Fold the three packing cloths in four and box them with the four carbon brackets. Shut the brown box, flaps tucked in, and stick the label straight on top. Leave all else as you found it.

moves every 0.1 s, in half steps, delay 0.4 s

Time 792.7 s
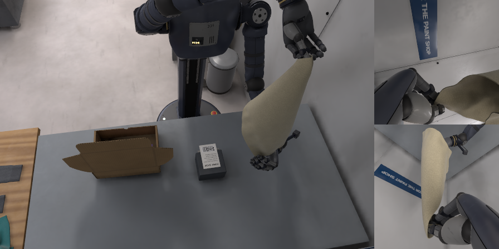C561 R576618361527500404525597507000t519544625i522555627m507543624r487547622l473549609e492627424 L572729345419443489486501599000t514461625i521451625m505451625r488453621l472451610e589759451

R487506500505502494500 L511492505496494494500
R479512498508502488500 L516486508494488490500
R471516499512502484500 L522482511491484487500
R463518498514504480500 L529478514490482484500e525506521
R461522499516504477500 L532476516488480483500e534504526
R461522499518504477500 L534476517486478482500e528504525
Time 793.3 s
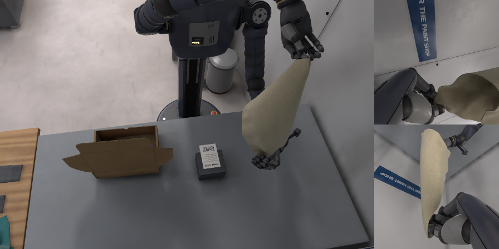C561 R574619361527502404528595509000t519544625i522555627m507543624r487547622l473549609e490626423 L574728345418445487483503599000t514461625i521451625m505451625r488453621l472451610e589759452

R461522499518504477500 L532474516486478482500e524504523
R459522498519504476500 L532474516486478482500e529504523
R457522497519502476500 L531474518487478480500e523502522
R457522497518504477500 L531476518487476480500e511504519
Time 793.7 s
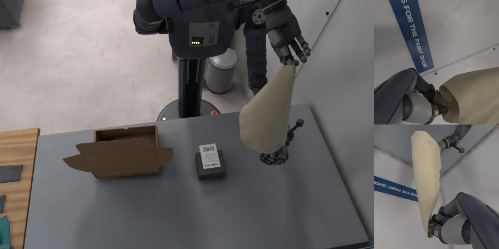C561 R567622361525507403541590517000t519544625i522555627m506543624r487547622l473549609e479628418 L579725347414453481472511595000t514461625i521451625m505451625r488453621l472451610e594760456

R459522498516504477500 L532476516486476482500
R461522499516504477500 L532476516486478482500
R462520497519504476500 L532474516486478482500
R464522496519504476500e446524492 L530474517486478482500
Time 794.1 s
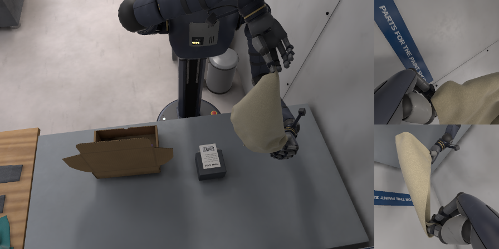C561 R558628360525516404558577528000t518544625i522555627m506543624r487547622l473549609e466631413 L587719351412464469458527587000t514461625i521451625m505451625r488453621l472451610e599761461

R466522497518504477500 L528474516487478480500
R468522498518504477500 L528474516487478480500
R469522496516504477500 L529472514486478482500
R470524494516504477500 L529472514486478482500
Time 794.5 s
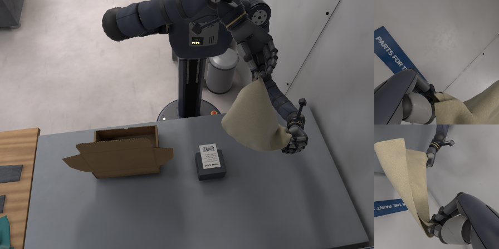C561 R550632360525522406570563534000t518544625i522555627m506543624r487547622l473549609e454637409 L593715353414471459450540577000t514461625i521451625m505451625r488453621l472451610e600762464

R472524493518504477500 L527474513489478481500
R477524493520506481500 L525474512493480479500
R478522494521508484500 L525472512499482475500e531492510
R482522496523510485500 L525470512502484474500
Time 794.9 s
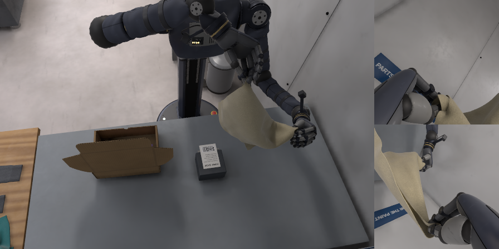C561 R543638359527530409582543538000t518544625i522556627m506542623r487547622l473549609e443643408 L600709357419479446445556562000t514461625i521451625m505451625r488453621l472451610e601762466

R483520494524510487500m499497498 L522472513504484473500
R483522494526510488500 L521472512505484471500
R484522492526510488500 L522472511505484471500
R486522493524510487500 L522472511504484473500
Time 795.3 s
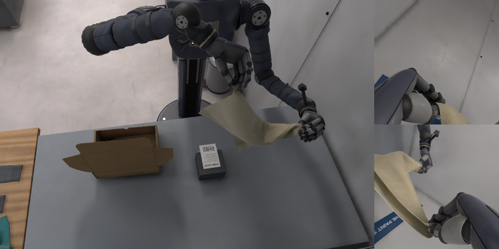C561 R537644358528540412588525539000t519545625i522556627m506541622r487547622l473549609e436649407 L606703359424491435447567552000t514461625i521451625m505451625r488453621l472451610e604761467

R487524491524510487500e483512503 L520472510504484473500
R487524491524510487500 L520470510504484473500
R487522489524512487500 L519470511504484473500
R489526490524510487500 L517470511504484473500e557454519
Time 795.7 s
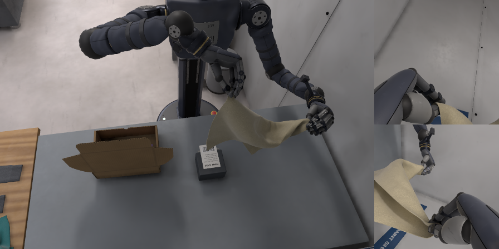C561 R534649357526553419593510536000t518546624i522556627m505541622r487547622l473549609e433653406 L611698361433508427456576549000t514461625i521451625m505451625r488453621l472451610e617757472

R492528489524510487500 L516470508505486471500
R493530488525510485500 L516470508505486471500
R493530488525510485500 L514474507506484474500
R493530488524510487500 L514476507504484473500
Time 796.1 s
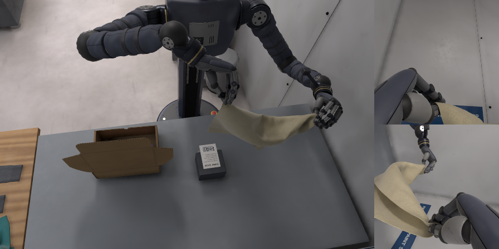C561 R532654355525563426595497530000t518546624i522556627m505541622r487547622l473549609e430656406 L615693362443521421465581547000t513461625i521451625m505451625r488453621l472451610e630749477

R495530488522510486500 L512476508505484471500
R496532489524512487500 L511478510505484471500
R499534488524510487500 L509480509504484473500
R502532487524510487500 L508480506504484473500
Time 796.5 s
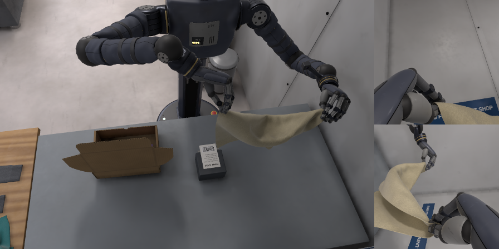C561 R530661353527574438596481520000t518546624i522557627m505541622r487547622l473549609e428660406 L619688364460536416478586547000t513461625i521451625m505451625r488453621l472451610e637742478

R503532488524510487500 L508482506504484473500
R503534488524512487500e496512498 L505484507506484474500
R507540486522514486500 L503486508508484475500
R514550485520518490500 L502484510507482481500
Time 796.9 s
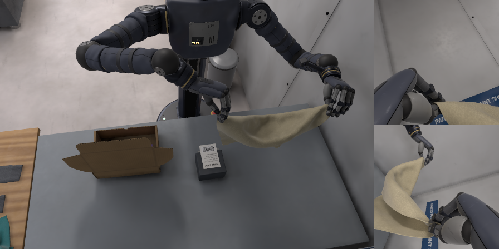C561 R530668351530581449595469508000t518546624i522557627m505541622r487547622l473549609e427665405 L622683366478545413490587548000t513461625i521451625m505451625r488453621l472451610e640739476

R522562482519522494500 L503486512508482488500
R532568480515524496500 L499488511510482494500
R534564481512524497500e523496489 L498494508510484494500
R522540491508514497500e517496493 L497496505504490495500
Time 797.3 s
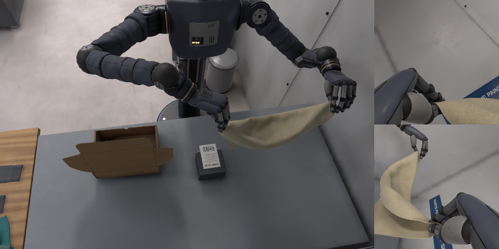C561 R531677348534585461591460493000t518546624i522557627m505541622r487547622l473549609e427668404 L624680367498551414501586551000t513461625i521451625m505451625r488453621l472451610e642735474

R507514499e505498498
R499500502
L499498502500500500500
hold
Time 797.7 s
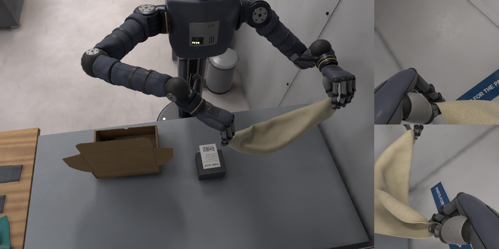C561 R537690344530589465588460474000t518547624i522557627m505541622r487547622l473549609e430670402 L625678369511556418499583556000t513461625i521451625m505451625r488453621l472451610e643732470

hold
hold
hold
hold
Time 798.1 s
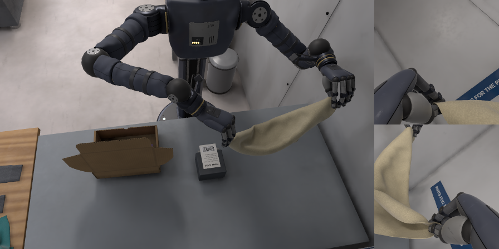C561 R537691345531589465587459473000t518547624i522557627m505541622r487547622l473549609e431670402 L625678369512556418498583556000t513461625i521451625m505451625r488453621l472451610e643732469

hold
hold
R500500500502502501500
hold
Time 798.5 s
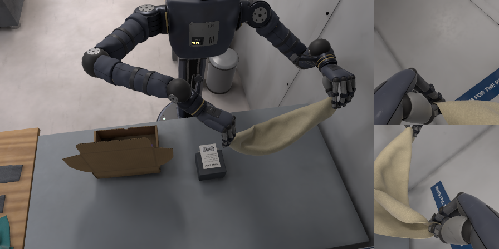C561 R537691345531589465587459473000t518547624i522557627m505541622r487547622l473549609e431670402 L625678369512556418498583556000t513461625i521451625m505451625r488453621l472451610e643732469

R500500500500500500500
hold
hold
hold
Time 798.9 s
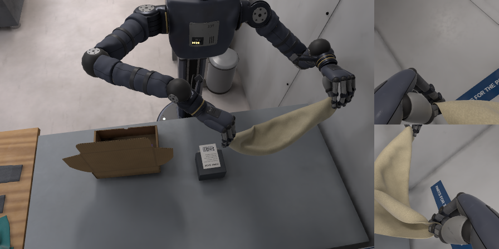C561 R537691345530589465587460472000t518547624i522557627m505541622r487547622l473549609e431669402 L625678369512556418498583556000t513461625i521451625m505451625r488453621l472451610e643732469

hold
R515528492505508498500 L494502504504494497500
R530556484511516496500 L490502506506488496500
R538572481512520497500 L488504505507486495500
R539568479512520497500 L487506505507486495500
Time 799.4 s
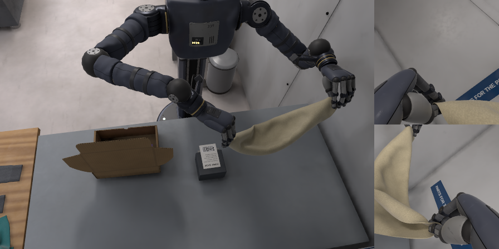C561 R537691344530589465587460473000t518547624i522557627m505541622r487547622l473549609e431669401 L625678369512556418498583556000t513461625i521451625m505451625r488453621l472451610e643732469

R538570481512520497500 L486508506509486495500
R537568483512520497500e544518484 L486508506509486495500
R535568484512520497500 L486508506508484493500
R535570484512520497500 L484508506508484493500
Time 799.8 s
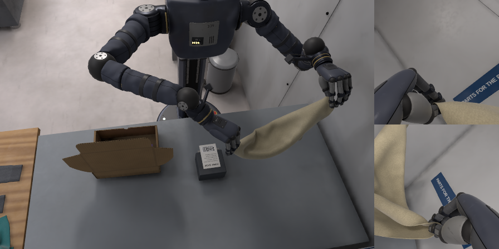C561 R542700342529590468584460462000t518547624i522557627m505541622r487547622l473549609e436671399 L623679370519558421496581559000t513461625i521451625m505451625r488453621l472451610e642732466

R534574485511518496500 L484510506507486495500
R532572489511516496500 L485512504506490496500
R529572490508512497500 L484514506505492498500
R529574494505508498500 L484514506504494497500
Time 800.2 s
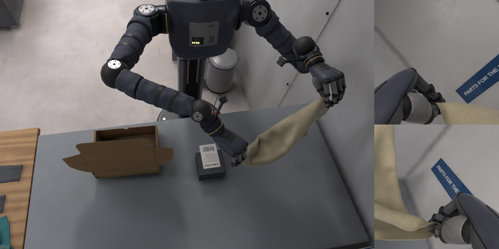C561 R551717338526593474575464445000t518547624i522557627m505541622r487547622l473549609e446676395 L621681372531562428493577563000t513460625i521451625m505451625r488453621l472451610e641730461

R529576496505506498500e540542495 L484514506504494497500
R528576498505506498500 L485516504504494497500
R526576497505508498500 L483516503504494497500
R526576497505508498500 L483518503504494497500
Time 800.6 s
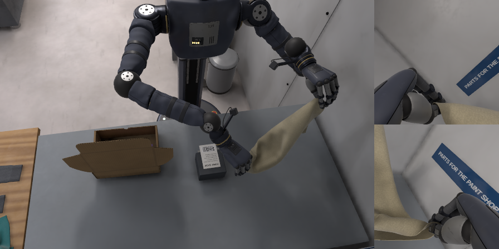C561 R558733335525594478569467435000t519547624i523557628m505541622r487547622l473549609e454686393 L617684373538564433489575566000t513460625i521451625m505451625r488453621l472451610e639730457

R525574499505506498500 L483520503
R523574498505506498500e539544510 L483520503503496499500
R523576498505506498500e543544512 L483520503504494497500
R525578499504506497500e547546514 L481520502504494497500
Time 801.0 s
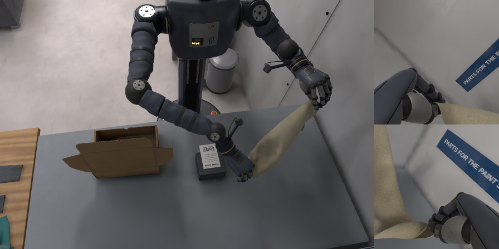C561 R564750335525595481565469430000t519547624i522558628m505541622r487547622l473549609e462695392 L614687374542565437488573567000t513460625i521451625m505451625r488453621l472451610e637732454

R525578499504506497500 L482520500504494497500
R525574499505506498500 L484518501504494497500
R521568497504506500500 L486518502
R519558498503506499500 L486516502503496499500
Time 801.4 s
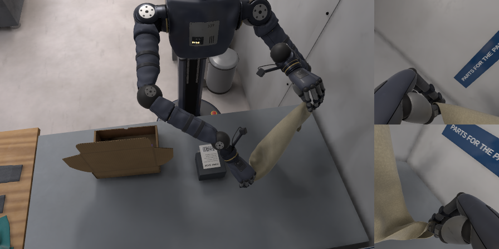C561 R569766334526595485561472426000t519547624i522558628m505541622r487547622l473549609e471705394 L611692375545566440487572568000t513460625i521451625m505451625r488453621l472451610e635733453

R515542501503504499500 L489510504
R511530501e527526518 L492506503501498498500
R504516497500502500500e514518513 L496504500
hold
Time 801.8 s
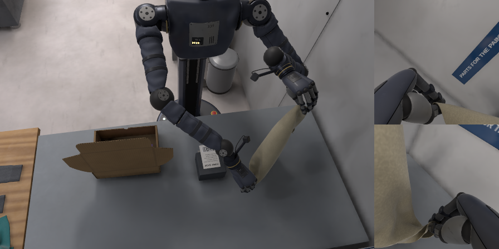C561 R574781334526596487558474423000t519547624i522558628m505541622r487547622l473549609e482715398 L608696375548566442485571569000t513460625i521451625m505451625r488453621l472451610e632735451

hold
hold
hold
hold
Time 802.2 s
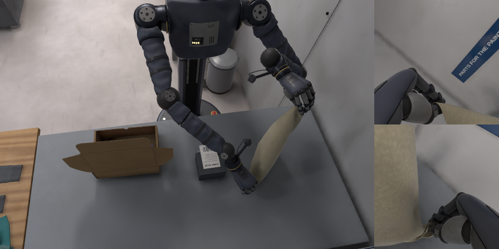C561 R576787334526596488557474422000t519547624i522558628m505541622r487547622l473549609e488720402 L606697375549566444485570569000t513460625i521451625m505451625r488453621l472451610e631736450

hold
hold
hold
hold
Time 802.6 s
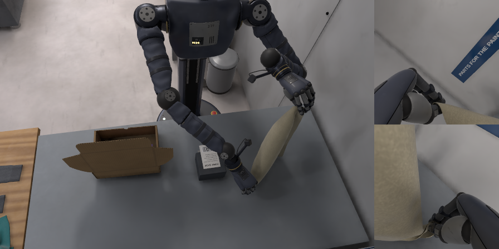C561 R576787334526596487557474422000t519547624i522558628m505541622r487547622l473549609e488720402 L606697375549566444485570569000t513460625i521451625m505451625r488453621l472451610e631736450

hold
hold
hold
hold
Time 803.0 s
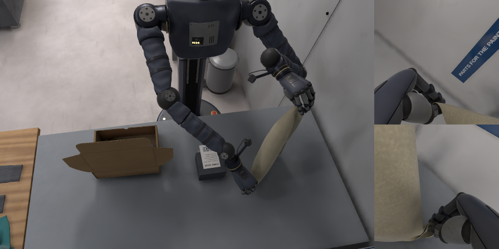C561 R576787334526596487557474422000t519547624i522558628m505541622r487547622l473549609e488720402 L606697375549566444485570569000t513460625i521451625m505451625r488453621l472451610e631736450

hold
hold
hold
hold
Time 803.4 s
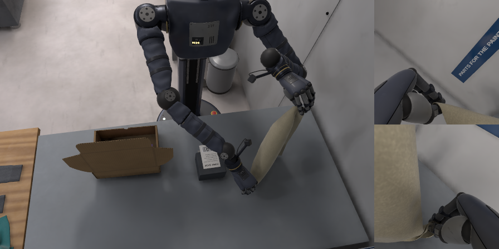C561 R576787334526596487557474422000t519547624i522558628m505541622r487547622l473549609e488720402 L606697375549566444485570569000t513460624i521451625m505451625r488453621l472451610e631736450

hold
hold
hold
hold
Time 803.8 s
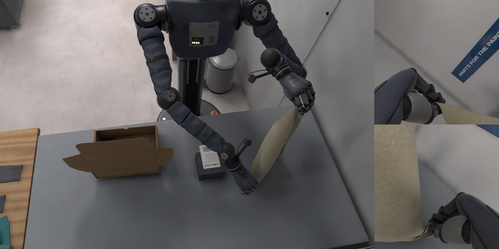C561 R576787334526596487557474422000t519547624i522558628m505541622r487547622l473549609e488720402 L606697375549566444485570569000t513460624i521451625m505451625r488453621l472451610e631736450

hold
hold
hold
hold
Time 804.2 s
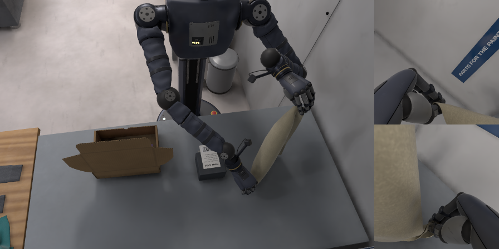C561 R576787334526596487557474422000t519547624i522558628m505541622r487547622l473549609e488720402 L606697375549566444485570569000t513460624i521451625m505451625r488453621l472451610e631736450

hold
hold
hold
hold
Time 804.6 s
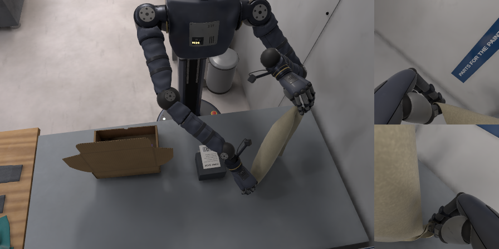C561 R576787334526596487557474422000t519547624i522558628m505541622r487547622l473549609e488720402 L606697375549566444485570569000t513460624i521451625m505451625r488453621l472451610e631736450

hold
hold
hold
hold
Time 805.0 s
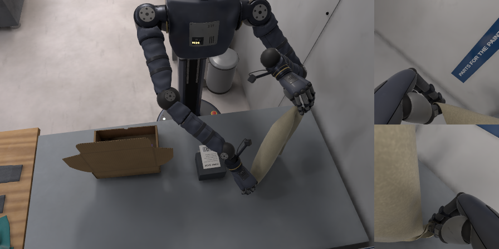C561 R576787334526596487557474422000t519547624i522558628m505541622r487547622l473549609e488720402 L606697375549566444485570569000t513460624i521451625m505451625r488453621l472451610e631736450

hold
hold
hold
hold
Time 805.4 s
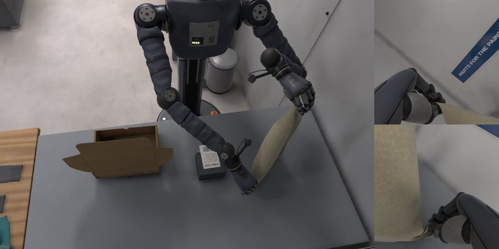C561 R576787334526596487557474422000t519547624i522558628m505541622r487547622l473549609e488720402 L606697375549566444485570569000t513460624i521451625m505451625r488453621l472451610e631736450

R501498498
R504498495t500521489i498482493m499502500r500505500l499504501
R505498494t498498498i498497497m499516503r499517502l497513501e514506507
R506496492t497479501i498511498m499527504r499523500l499524501e515508510
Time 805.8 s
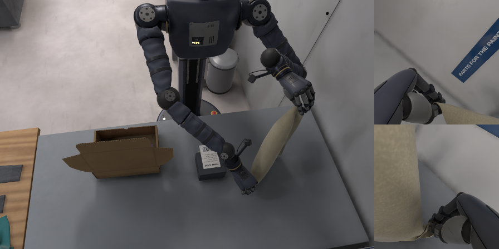C561 R576787334526596487557474422000t519547624i522558628m505541622r487547622l473549609e488720402 L606697375549566444485570569000t513460624i521451625m505451625r488453621l472451610e631736450

R504496491t497475501i498514499r500518500l500519500e517502506
R505496489t497474501i499515498m500515500r501507498e518496504
R501496489t498488500i500507499m500509500r501505499l502505499
R496492489t499496500i500501499l501503499
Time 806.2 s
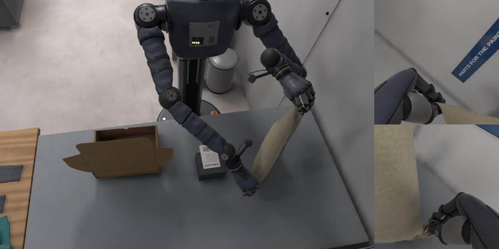C561 R577787333526596488557474422000t519546623i522560627m504548623r487557623l471557610e490720403 L606697375549566444485570569000t513460624i521451625m505451625r488453621l472451610e631736450

R485488490
R478486494t500501500m500501500
R479482497
R481476502498498499500
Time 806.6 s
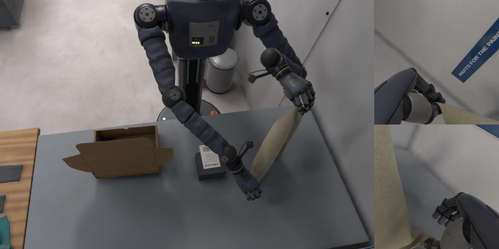C561 R578786331526596488557474422036t515520624i521573625m504569625r487570621l472573610e493720404 L606697375549566444485570569000t513460624i521451625m505451625r488453621l472451610e631736450

R479466506
R474456507496498500500
R471444510494498499500
R466438515494496499500e431474482
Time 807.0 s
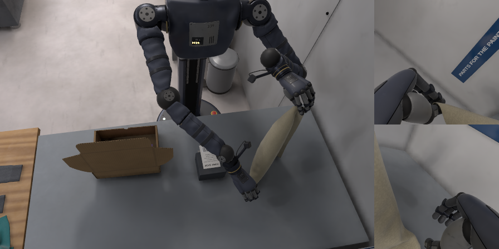C561 R574783329526596487556474422037t515521624i521572625m504573625r487573621l472575609e488719401 L606697375549566444485570569000t513460624i521451625m505451625r488453621l472451610e631736450

R465436521496494500500
R466436528494490504500
R472438535491486505500
R475438537488484507500
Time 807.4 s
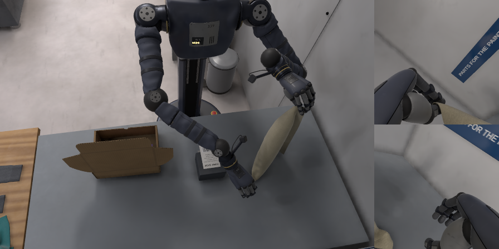C561 R568772331527595484558471424037t515521624i521572625m504573625r487573621l472575609e476716398 L606697375549566444485570569000t513460624i521451625m505451625r488453621l472451610e631736450

R476440540489484508500
R476442544489484508500
R478448549489484508500e454458498
R482454556489482508500
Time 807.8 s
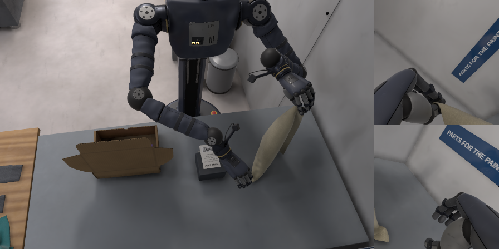C561 R562759337526594480564467430037t515521624i521572625m504573625r487573621l472575609e462710395 L606697375549566444485570569000t513460624i521451625m505451625r488453621l472451610e631736450

R486462560488482510500
R490470562487480509500
R493478564484480510500
R496484567482478509500
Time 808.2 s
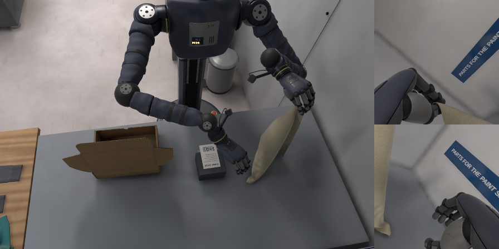C561 R557747346523594474573465441037t515521624i521572625m504573625r487573621l472575609e451703395 L606697375549566444485570569000t513460624i521451625m505451625r488453621l472451610e631736450

R498492572481478511500
R500496573481478511500e490492502
R502496570482480509500e496490500
R503498566482480509500
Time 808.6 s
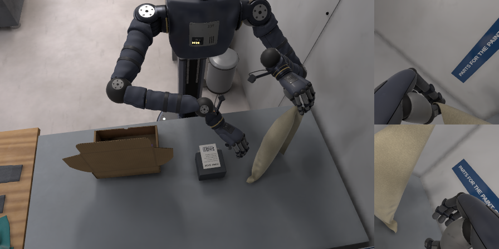C561 R555741358521592468582465454037t515521624i521572625m504573625r487573621l472575609e445698395 L606697375549566444485570569000t513460624i521451625m505451625r488453621l472451610e631736450

R509502564481480511500
R514502562479482512500
R521506562478486514500
R528510561478490514500
